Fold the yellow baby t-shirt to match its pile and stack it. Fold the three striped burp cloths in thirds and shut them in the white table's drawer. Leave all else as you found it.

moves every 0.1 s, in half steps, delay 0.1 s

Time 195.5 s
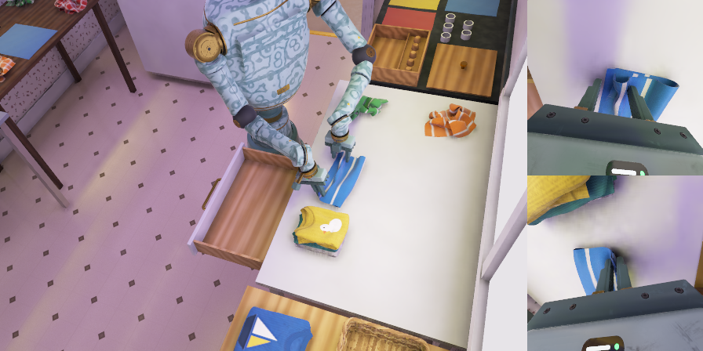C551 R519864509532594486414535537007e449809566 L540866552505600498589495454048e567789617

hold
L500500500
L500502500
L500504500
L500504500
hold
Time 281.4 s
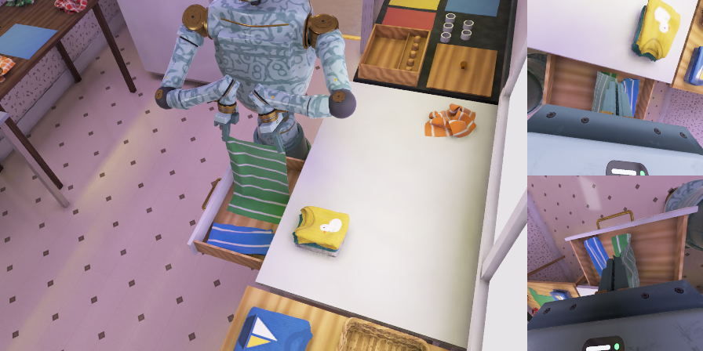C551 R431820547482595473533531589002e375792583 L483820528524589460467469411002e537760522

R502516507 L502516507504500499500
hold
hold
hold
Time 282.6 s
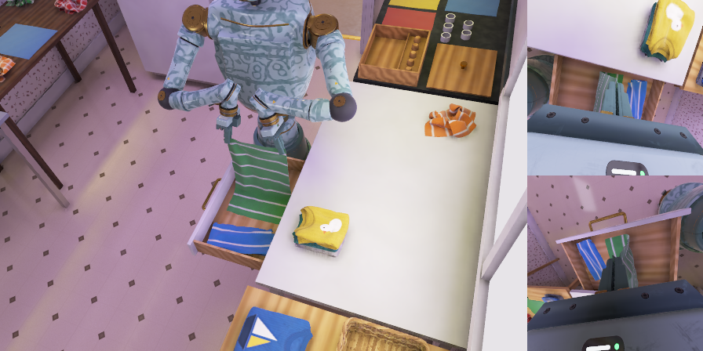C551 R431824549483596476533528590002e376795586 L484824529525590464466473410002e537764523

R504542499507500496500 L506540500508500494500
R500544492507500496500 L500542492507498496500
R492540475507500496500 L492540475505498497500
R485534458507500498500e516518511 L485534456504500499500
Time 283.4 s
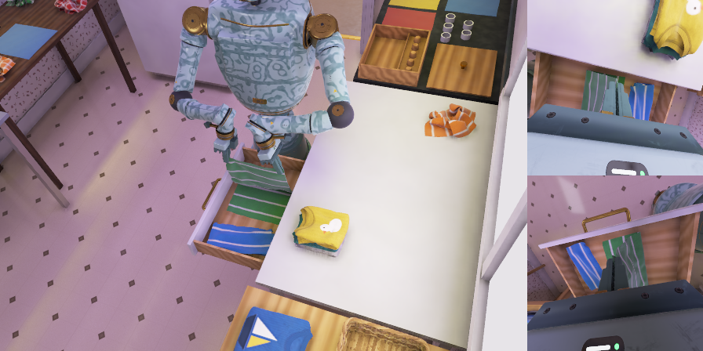C551 R428840536488598487534516593002e384805592 L480840517530591472466483408002e536775527

R480528453e552524508 L480528451502500501500
R480528453500500500500e555520503 L481530449
R482530451500500500500e555512497 L481528449500502500500
R482530453502500501500e554506492 L480530451502502501500
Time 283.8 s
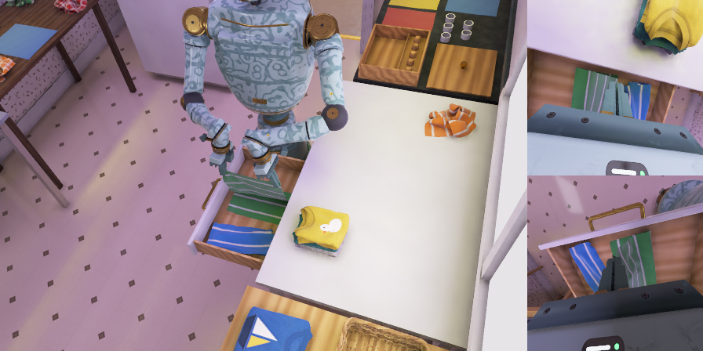C551 R424848525489599489535514593002e397810593 L476847505531592474466485407002e530781529

R482532453e551502487 L482532453
R483534456 L482534453
R483536456 L481536455498500501500
R485534458496500501500e542492485 L483536458496500501500
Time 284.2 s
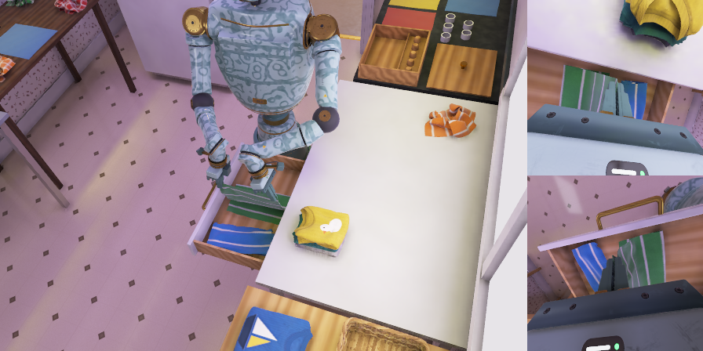C551 R420854517489599490535513593002e405810591 L473854497531592475466487407002e524783530

R488528468e537492487 L486530467
R492520477 L492520477
R496508486 L495508488498502501500
hold
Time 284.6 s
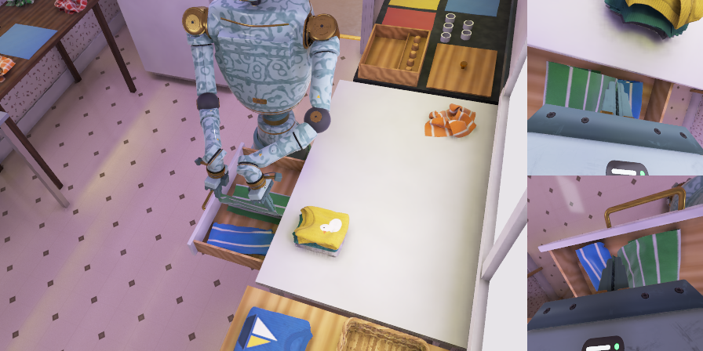C551 R418860510489599489535514593002e411808588 L471860491531592474466485407002e517785532

hold
hold
hold
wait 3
R497504495 L497506495
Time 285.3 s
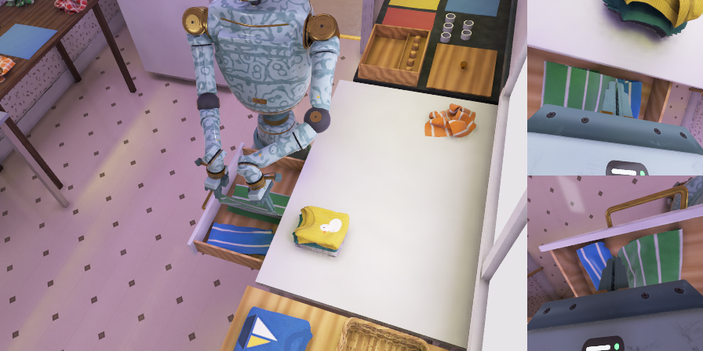C551 R418860510489599488535515593002e412808588 L470860490530591473465484408002e517785532

R496510491499498502500 L496512491499498502500
R497516495498498501500 L497518495
R499520504495500503500 L499522504498500501500
R505526518493500502500 L505526518495500503500
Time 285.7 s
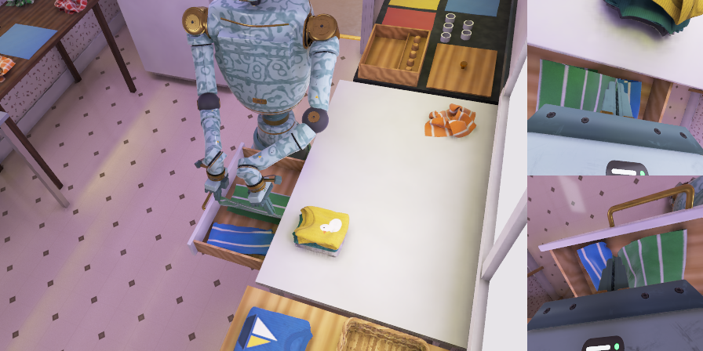C551 R417863509488598487534516593002e413808588 L470863489530592473466484407002e515786533

R511526528493500502500 L511526528493500502500
R513526535493500504500 L515524537491500504500
R515524542491500504500 L515522542491500504500
R516522548489500503500e505534564 L518524549491500504500
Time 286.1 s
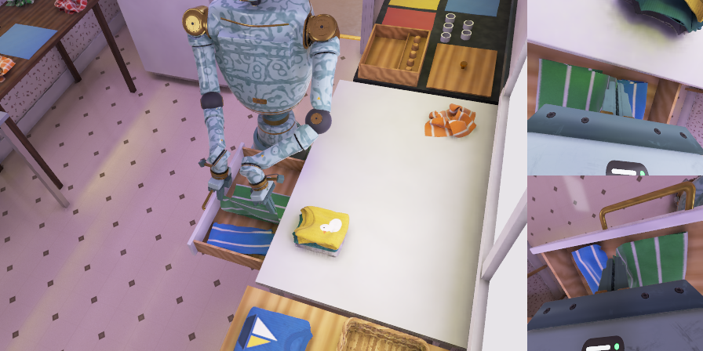C551 R419868513486597483534521592002e414812594 L471868494528591468467478408002e519789535

R517522550488500505500e505530566 L519522551491500504500
R518524549490500506500e508524562 L520522549491500504500
R518524547490500506500e510520561 L516524546491500504500
R517524544488500505500 L517524544488498505500
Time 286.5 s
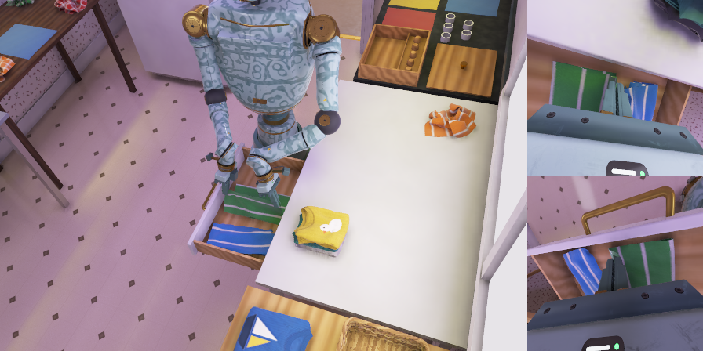C551 R423873524483595475533529590002e416819608 L475873504525589462467471410002e527793537

R515526542486500504500 L515526544486498504500
R516526540486498504500e499512556 L515526542486500504500
R515526537486498504500e494510550 L514526539486500504500
R511526534486500504500e501506548 L513526535488500505500
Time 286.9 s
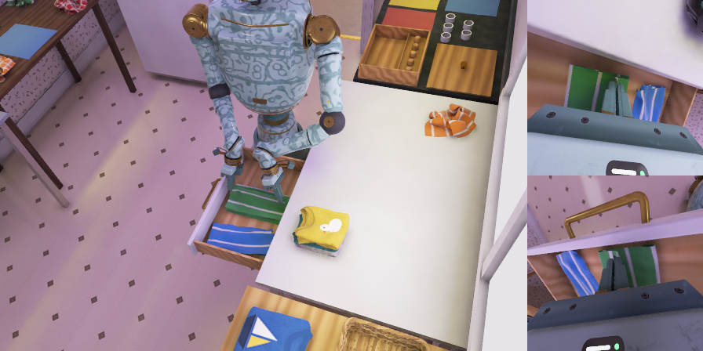C551 R427879534480591465531540586002e417823623 L479879514522585453469460414002e532799542

R512526532488500505500e507504543 L512526530488500505500
R511526528486500504500 L511526526486500504500
R510524524486500504500 L510526524486500504500
R506518516489500503500 L505518518489500503500
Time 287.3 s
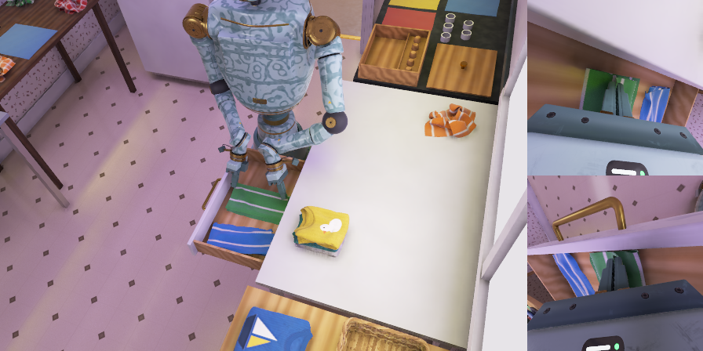C551 R429884539477588458530548583002e418823630 L481884520520582446470452417002e533803546

R503514511493500504500 L503512511493500502500
L500506506
R501502502 L499502502
hold
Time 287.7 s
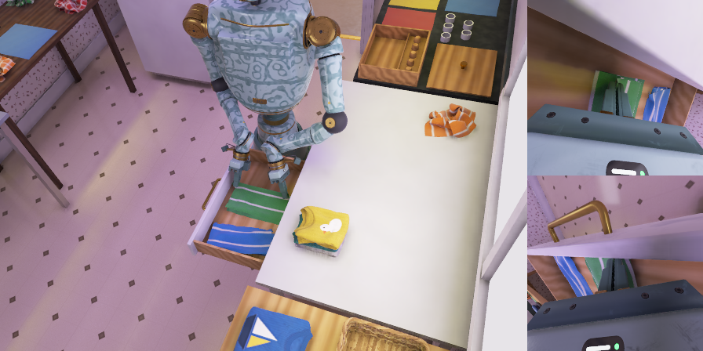C551 R429887542475584453529553580002e419823634 L482887523518579441471447420002e533805548

hold
hold
R503498505501500498522 L503498505500500500522
R504498509502500499500 L506498510502500499500
R506496516505500497500 L510494515503500497500
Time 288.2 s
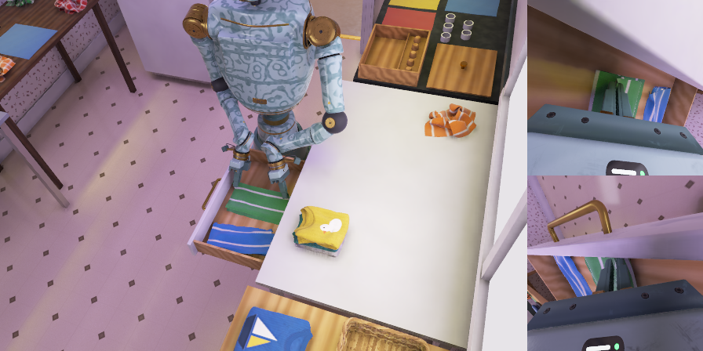C551 R430887542475585453529553580022e419823634 L482887523518579442471447420007e534805549

R509490521507500498500 L511490520505502497500
R511486528511500497500 L511486526509502496500
R512482530514500494500 L512482530514500494500e512492493
R510474524517500492500 L510476524517500492500
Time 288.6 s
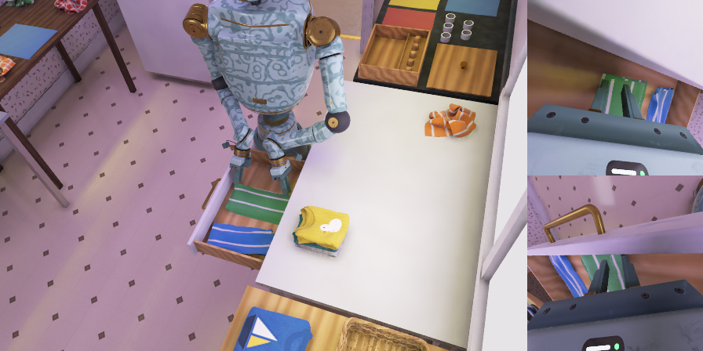C551 R431885547477588458530548582024e420823637 L484885527519581445469452418024e536805549

R504468514516500494500 L506468514516500494500
R500460506516502494500e495502482 L502460507516500494500
R499452502516502494500e490502476 L501452502516500494500
R501444498516500494500e492500471 L499444498514498494500
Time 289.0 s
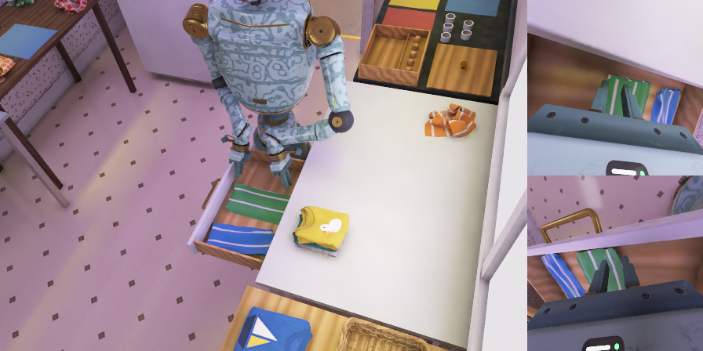C551 R433879550481593468532537587024e419823636 L485879531523586455467463413024e539802546

R499440496514500496500e493500467 L497438497514498494500
R497448495511500497500e492500469 L499448496512500495500
R497460495509500498500e491500473 L500462494507500496500
R499478496 L499478498
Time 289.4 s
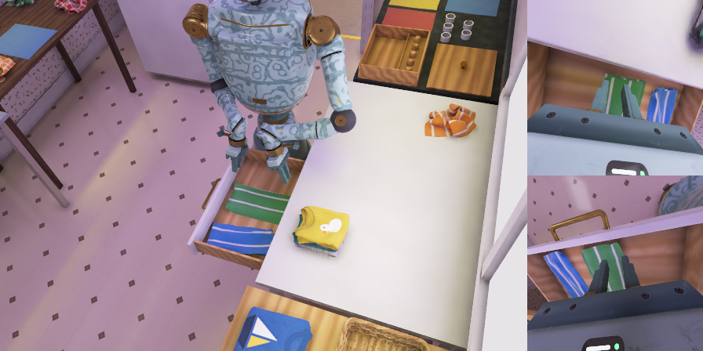C551 R433867550485596477533527590024e418823630 L485867530526590464466474410024e541798542

R501492498502500499500
L499500502500500500500
hold
L502500501
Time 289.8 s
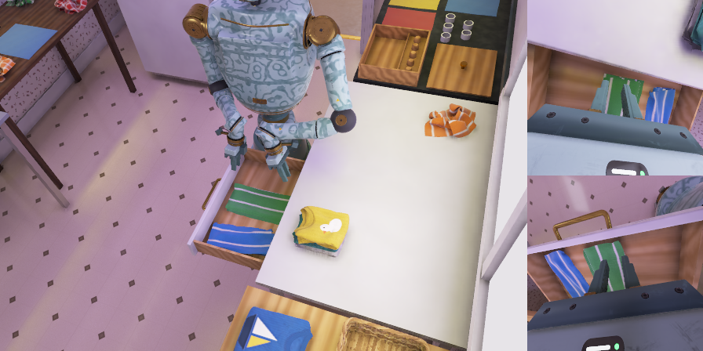C551 R432864549486597480534524591024e417823628 L485864530527590465466475409024e540797541

R500496500500500500504 L500496500500500500504
R497480495 L497480495503500503500
R495458488501500498500 L494458490504502507500
R493438481499500496500e479496465 L492438483507504512500
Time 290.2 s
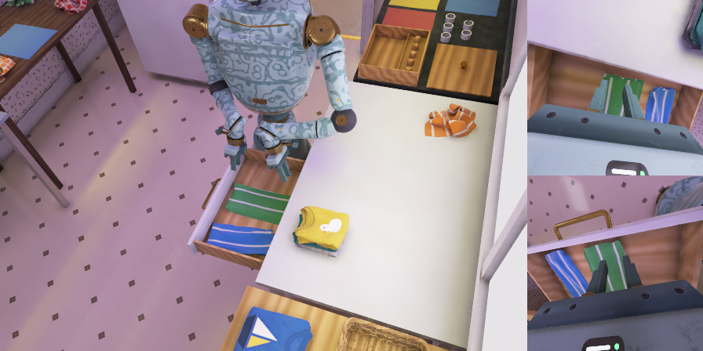C551 R432861548486597480534524591028e416823626 L484862529526591467466476409028e542795540

R492424477500500494500e468492452 L491424479508504515500
R492424477502498494500e464490444 L492426477508504515500
R491432479502498494500e464488444 L492434477508504515500
R491452481502498494500e469488454 L494452476509504513500
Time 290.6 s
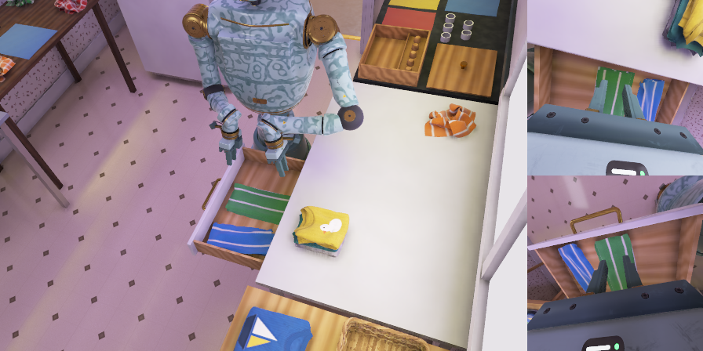C551 R431846544490597480534522592028e409821615 L483847525515595471466478409028e548787536

R490468483e474488466 L499466475507504510500
R490478485501500496500 L506476472506502508500
R487482486501500498500 L512480470505502505500
R485484487502498501500 L522482467505502505500
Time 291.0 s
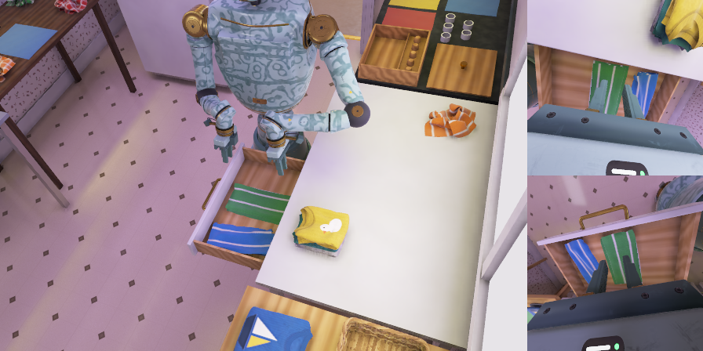C551 R428840540493598481534521592028e405819609 L483840519507597476466480408028e553783535

R483484487502498501500 L527484464505504505500
R482488489 L536484460503504505500
R479488492501498498500 L543486458503502505500
R479488494 L552488456503502503500
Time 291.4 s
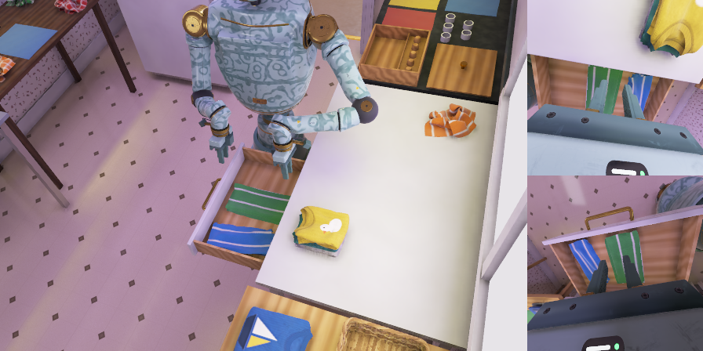C551 R425837538493598481533520592028e402817606 L488837512504598479464482408028e558780536

R477490494500498500500 L557488453503502503500
R474492495502498501500 L563490451505502505500
R474492497 L571492447505502505500
R473494499500498500500 L575492446503504505500
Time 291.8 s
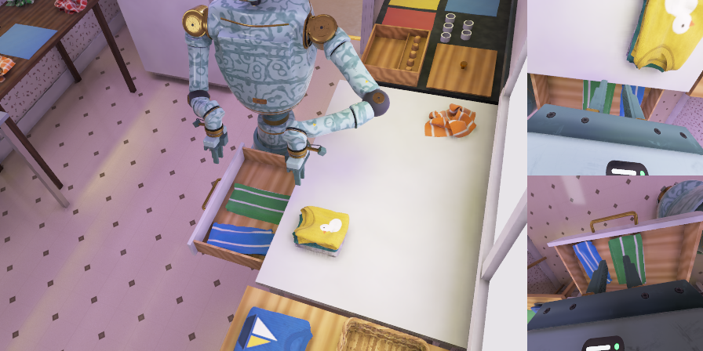C551 R420835536494598482531519593028e398816604 L500835502500598482463484408028e568776539

R471494500500498500500 L580492445503504503500
R470496502502498499500 L586494443503502503500
R470496502 L586496443503502503500
R477498502 L571498453503502503500
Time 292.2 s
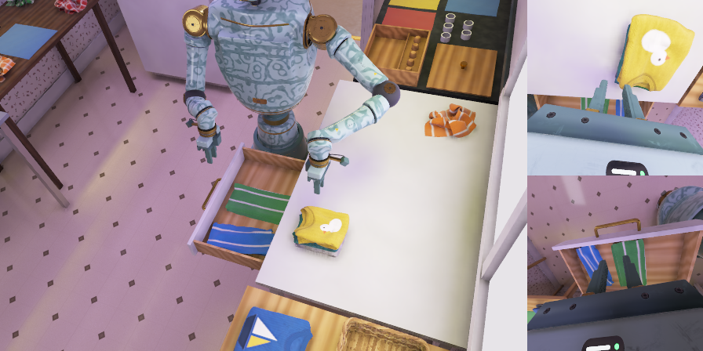C551 R414834536494598483530518594028e394815604 L517833491497599486462486409028e576771543

R484500504 L551496466501502502500
R491500504500498500500 L528498483
hold
hold
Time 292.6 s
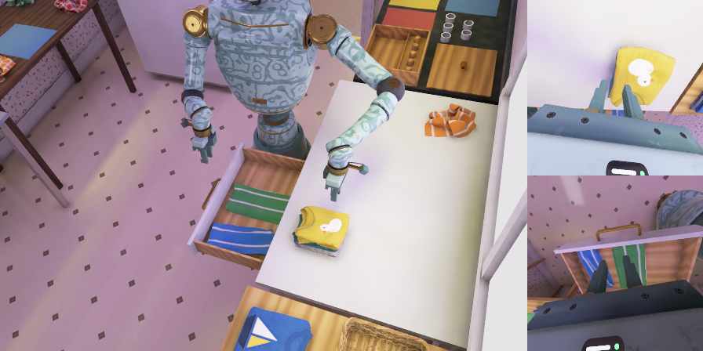C551 R411834537495598483529518594028e392815605 L529833483494599488461487409028e579769545

hold
B500500502
B500501508
B500501518
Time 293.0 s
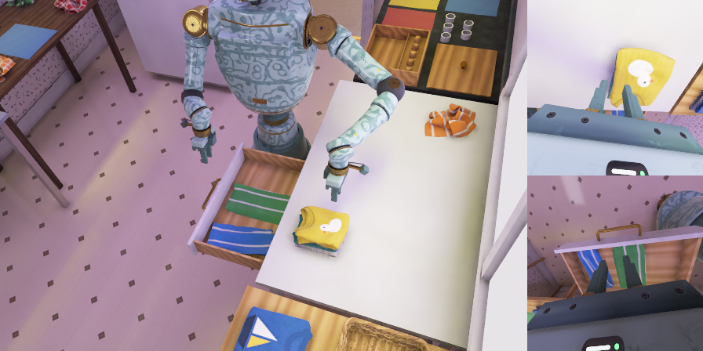C551 R411834537495598483529518594028e392815605 L529833483495599488461486409028e579769545

B499502528
B499502537
B499503546
B499503554
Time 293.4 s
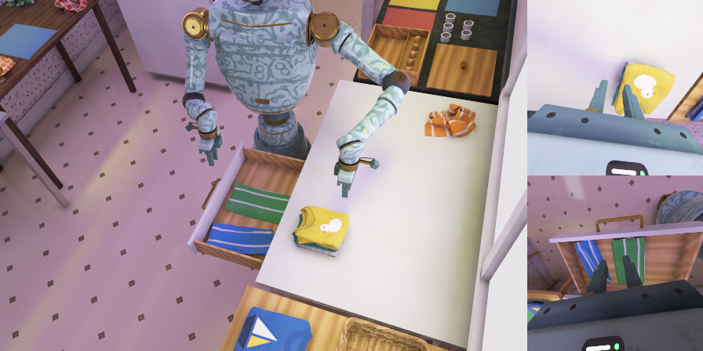C551 R418834532496598483522518596028e394815599 L541833488496599487468486406028e586769553

B498504561
B498505567
B498505572
B498505577
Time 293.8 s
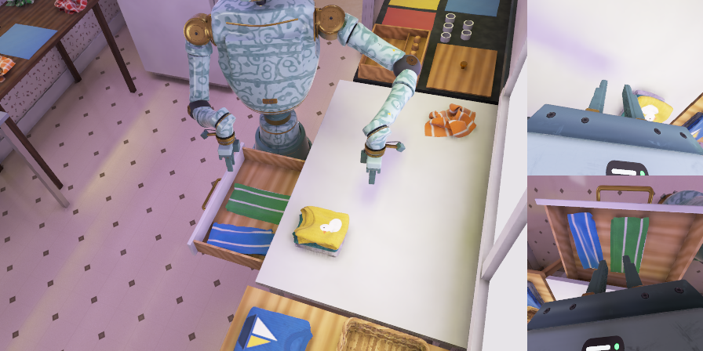C551 R438834524499598482504518598028e402815586 L566833502498599487485486402028e599769575

B498505580
L499498502 B498505583
B497505584
B497505583
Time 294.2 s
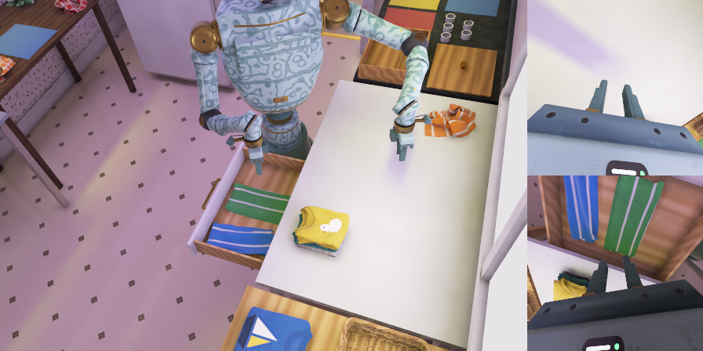C551 R469834519504598483478517596028e420815568 L598833531502599487512486402028e612769615

B498505581
B498505579
B498505576
B498505571
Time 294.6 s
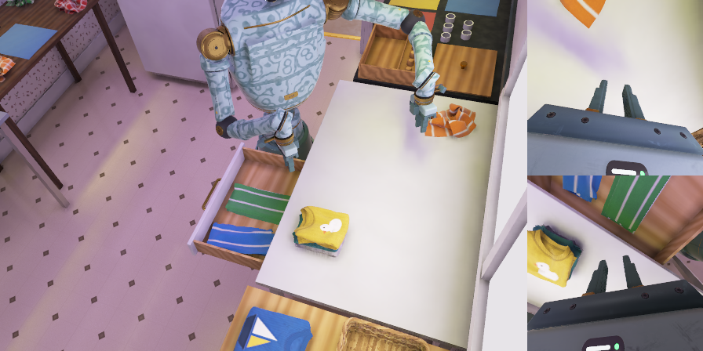C551 R494834521507598484459518589028e434815559 L617833560504599487532486406028e614769640

B498505565
B499504559
B499503551
B499502543
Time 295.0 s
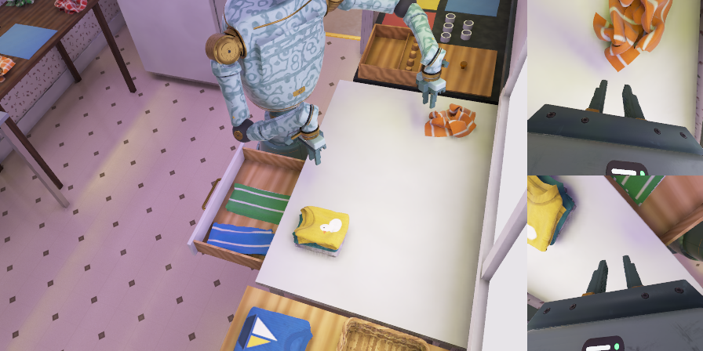C551 R518834528511598486440518578028e453815552 L631833593507599488551486415028e609769672

B499502534
B499502525
B500501515
R500500500
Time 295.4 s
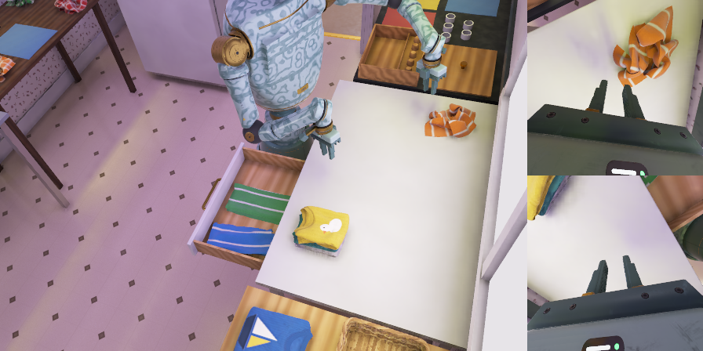C551 R528834533512598487433518573028e460815551 L634833608508599489559486420028e606769683

hold
hold
hold
hold
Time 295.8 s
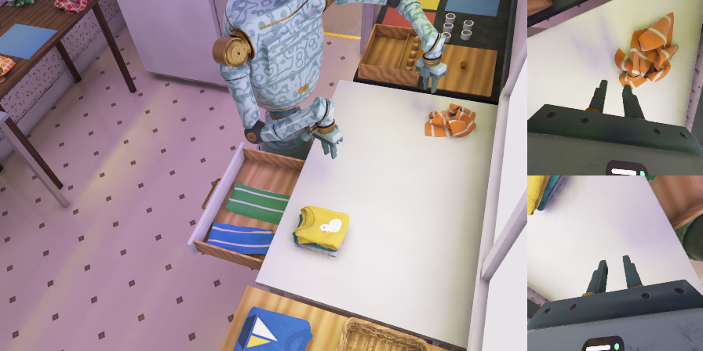C551 R529834533512598487433518572028e460815551 L634833608508599489559486421028e606769683

hold
L500502500
L508516500502502501500
L516534500503504503500
